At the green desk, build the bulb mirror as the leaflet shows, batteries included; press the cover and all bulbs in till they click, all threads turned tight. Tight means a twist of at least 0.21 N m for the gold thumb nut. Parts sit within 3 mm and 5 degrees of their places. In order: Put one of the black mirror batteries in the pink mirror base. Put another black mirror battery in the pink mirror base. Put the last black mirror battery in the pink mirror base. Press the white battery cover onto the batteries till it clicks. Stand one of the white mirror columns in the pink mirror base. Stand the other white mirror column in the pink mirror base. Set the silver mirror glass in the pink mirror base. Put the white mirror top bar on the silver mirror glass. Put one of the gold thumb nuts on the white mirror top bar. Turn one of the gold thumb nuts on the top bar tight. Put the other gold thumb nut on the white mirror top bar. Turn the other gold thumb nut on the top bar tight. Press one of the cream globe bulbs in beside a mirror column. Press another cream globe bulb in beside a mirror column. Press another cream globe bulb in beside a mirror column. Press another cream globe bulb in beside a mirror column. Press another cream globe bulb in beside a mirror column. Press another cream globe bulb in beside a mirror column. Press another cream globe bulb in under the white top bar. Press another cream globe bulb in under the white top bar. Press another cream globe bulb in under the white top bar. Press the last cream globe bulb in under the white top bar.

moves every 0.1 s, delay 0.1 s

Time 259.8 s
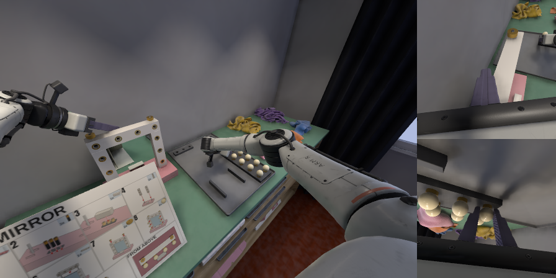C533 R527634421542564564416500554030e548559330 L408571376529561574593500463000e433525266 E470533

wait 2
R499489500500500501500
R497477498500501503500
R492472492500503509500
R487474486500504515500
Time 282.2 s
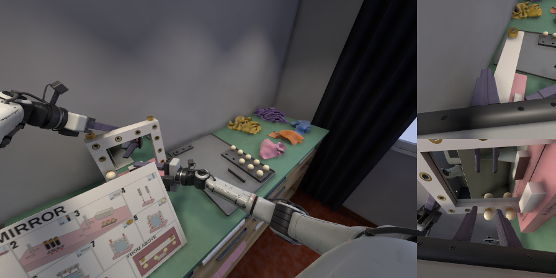C533 R431605357402496518492597477042e561604302 L408572376529561574593500463000e433526266 E470533

R538501525486512504500
R538502526486512504500
R539502527486511504500
R539502527486511503500
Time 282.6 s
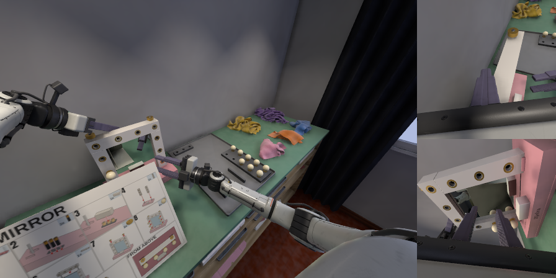C533 R450606369408497538480588458042e573603299 L408572376529561574593500463000e433526266 E470533

R539502527486511503500
R538504526486511503500
R537504527486511503500
R537504526486511503500
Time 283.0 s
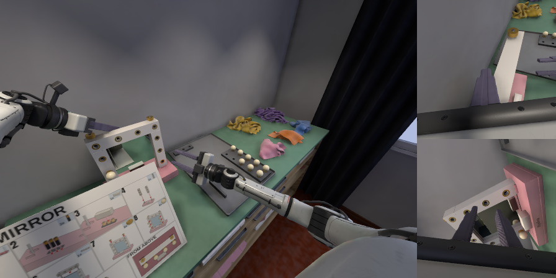C533 R465607380414502551469578446042e583598300 L408572376529561574593500463000e433526266 E470533

R537505526486511502500
R537505525486511502500
R536505525485511502500
R535506523485511503500
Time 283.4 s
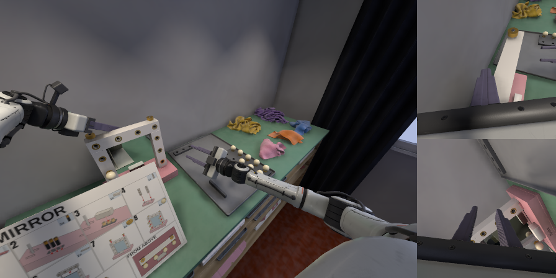C533 R481609391424512564457564436042e593589304 L408572376529561574593500463000e433526266 E470533

R535506523486511503500
R535507522486511502500
R535507522485511502500
R534508520485510502500
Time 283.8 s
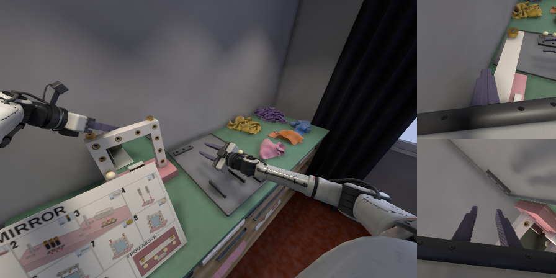C533 R498612402436526572442545432042e599579307 L408572376529561574593500463000e433526266 E470533

R534509519485511502500e510470511
R534509519485511502500
R534510519486511502500
R534511517486511502500
